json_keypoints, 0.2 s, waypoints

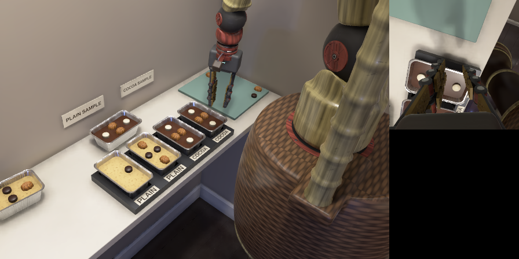R 430 -180 101, 1 1 -100, -94 -34 -1, 33. Base. Camera -101 669 796, 45 -62 -64, -77 -63 7
{"arm": {"points": [429.3, -181.7, 220.9, 454.9, -171.3, 101.2, 405.4, -189.3, 100.6]}, "base": [0.0, 0.0, 0.000]}

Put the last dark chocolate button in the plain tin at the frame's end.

{"arm": {"points": [427.1, -245.9, 212.3, 452.5, -237.2, 92.4, 403.0, -255.2, 92.2]}, "base": [0.0, -0.1, 0.000]}
